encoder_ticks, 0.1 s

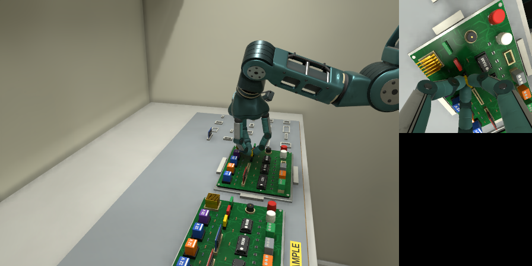R joints -35 16 92 -36 -97 -120, 432 176 54, -10 -4 -99, -82 57 6, 3, tips 0 -9 151, 11 6 153, -7 4 150. Torso joints 751. Base. Camera 77 787 388, 60 -70 -38, -76 -65 0
1644,2234,3096,1635,942,685,3,0,-9,151,11,6,153,-7,4,150,751,0,0,2048

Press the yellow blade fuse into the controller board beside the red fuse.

1644,2232,3093,1634,946,689,0,0,-2,147,-3,-2,144,0,0,145,751,0,0,2048
